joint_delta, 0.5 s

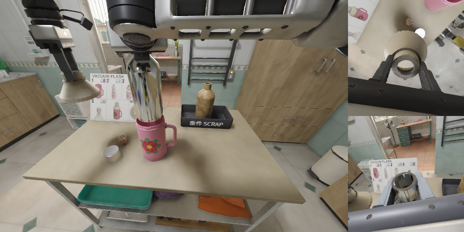R joints 123 2 -90 93 49 -72 -95, 501 145 421, 91 33 -26, 34 -94 0, 40. L joints 141 42 -130 62 122 -105 129, 478 374 352, 0 0 -100, -88 -47 0, 53. Torso joints 351. Base. Head 6 33. Camera 129 10 444, 83 9 -55, 11 -99 0

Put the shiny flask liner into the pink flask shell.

R453498441563420492590485 L501500500500500499500487 B500500500
